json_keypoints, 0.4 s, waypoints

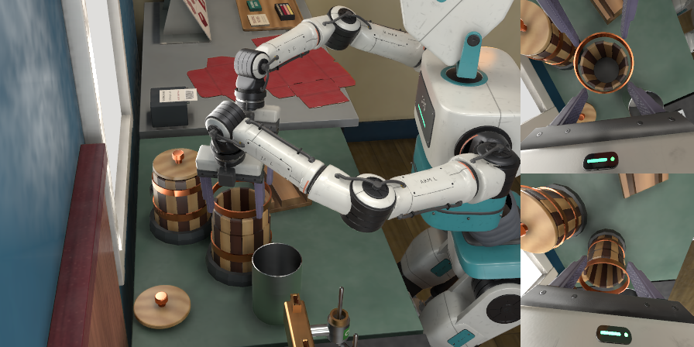R 547 99 207, 4 26 -96, -99 15 0, 95. L 565 221 209, -3 -23 -97, -99 15 0, 96. Base. Camera 473 1402 1130, 3 -82 -57, -100 -4 0
{"right": {"points": [542.2, 67.4, 323.1, 603.7, 89.9, 207.2, 489.7, 107.4, 207.5]}, "left": {"points": [569.4, 249.1, 325.7, 508.1, 229.8, 209.0, 622.4, 212.6, 209.0]}, "base": [0.0, 0.0, 0.000]}

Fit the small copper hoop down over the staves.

{"right": {"points": [544.1, 66.8, 302.5, 605.4, 92.4, 187.2, 491.7, 109.9, 187.9]}, "left": {"points": [571.0, 244.2, 308.5, 510.2, 225.4, 191.8, 623.4, 208.4, 191.7]}, "base": [-0.1, 0.0, 0.000]}
